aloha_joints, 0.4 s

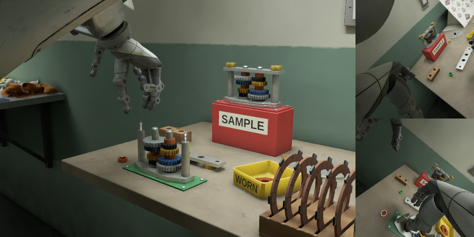R joints 121 18 -80 86 -96 72 -104, 482 238 143, 0 0 -100, 92 39 -1, 42, tips 14 22 134, 26 80 136, 7 79 135, -11 43 71. L joints 18 85 20 125 84 -95 37, 500 480 189, 0 0 -100, -100 0 0, 104, tips 9 10 133, 25 -112 135, 6 -113 135, -11 -113 131. Torso joints 507. Camera 236 -559 303, 38 90 -23, 92 -39 -1
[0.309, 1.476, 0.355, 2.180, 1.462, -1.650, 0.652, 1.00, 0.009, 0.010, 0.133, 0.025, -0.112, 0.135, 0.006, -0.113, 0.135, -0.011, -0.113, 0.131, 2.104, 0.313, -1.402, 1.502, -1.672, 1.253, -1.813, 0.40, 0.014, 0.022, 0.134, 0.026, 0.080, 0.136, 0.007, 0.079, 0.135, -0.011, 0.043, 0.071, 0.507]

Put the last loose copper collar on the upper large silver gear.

[0.311, 1.477, 0.353, 2.181, 1.463, -1.649, 0.654, 1.00, 0.009, 0.010, 0.133, 0.025, -0.112, 0.135, 0.006, -0.113, 0.135, -0.011, -0.113, 0.131, 2.101, 0.166, -1.431, 1.436, -1.725, 1.230, -1.725, 0.30, 0.014, 0.027, 0.134, 0.025, 0.072, 0.135, 0.007, 0.073, 0.135, -0.011, 0.043, 0.071, 0.507]
